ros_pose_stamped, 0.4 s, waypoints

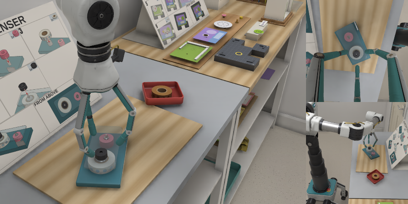R 499 115 90, 0 0 -100, -93 37 0, 62, tips 0 -39 199, 32 17 199, -31 19 199. Camera 73 537 592, 47 -68 -56, -81 -58 2
pose: {position: {x: 0.4987, y: 0.1154, z: 0.0897}, orientation: {x: -0.562, y: 0.827, z: 0.001, w: 0.002}}
gripper: {position: 0.0616}
thumb: {thumb_x: 0.0000, thumb_y: -0.0386, thumb_z: 0.1990}
index: {index_x: 0.0324, index_y: 0.0168, index_z: 0.1992}
middle: {middle_x: -0.0308, middle_y: 0.0193, middle_z: 0.1994}

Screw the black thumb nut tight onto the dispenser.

pose: {position: {x: 0.4670, y: 0.1066, z: 0.1783}, orientation: {x: -0.631, y: 0.776, z: 0.001, w: 0.000}}
gripper: {position: 0.0677}
thumb: {thumb_x: 0.0000, thumb_y: -0.0408, thumb_z: 0.1992}
index: {index_x: 0.0353, index_y: 0.0192, index_z: 0.1994}
middle: {middle_x: -0.0353, middle_y: 0.0205, middle_z: 0.1993}
